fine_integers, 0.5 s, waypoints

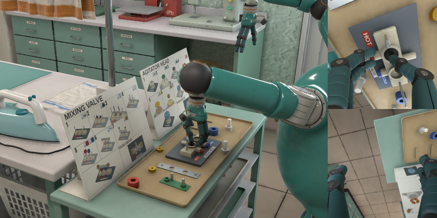R 453 -273 322, 0 0 -100, 0 100 0, 126, tips 0 -75 146, 12 74 147, -12 74 147. L 395 218 71, 1 0 -100, 98 -21 1, 23, tips 0 20 146, 12 -20 147, -12 -20 147. Base. Camera -342 1385 798, 55 -73 -40, -80 -61 0
45263,-27326,32211,11,31407,9,12610,0,-7489,14559,1151,7363,14674,-1152,7363,14674,39542,21797,7120,24451,19658,64,2299,0,2024,14574,1152,-1996,14673,-1152,-1975,14675,0,0,0

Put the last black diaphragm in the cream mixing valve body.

45186,-27354,32373,11,31408,5,12610,0,-7487,14559,1151,7360,14675,-1152,7361,14675,41964,18613,13120,22127,22317,-156,2569,0,2140,14587,1152,-1983,14673,-1151,-1937,14645,-22,35,0
